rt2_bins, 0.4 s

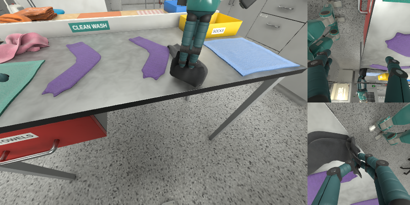R 406 -169 894, -8 5 -100, -81 57 10, 0, tips 0 -8 147, 12 5 148, -12 6 149. L 362 240 902, 0 -58 -81, 100 0 0, 126, tips 0 75 145, 12 -74 147, -12 -74 147. Base. Head -15 50. Camera 183 -20 1032, 62 -17 -77, -26 -97 0

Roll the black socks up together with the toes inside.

0 141 118 126 157 169 125 255 128 128 128 128 128 128 128 128 128 128 128 128 128 128 128 0 128 128 128 128 128 128 128 128 128 128 128 128 128 128
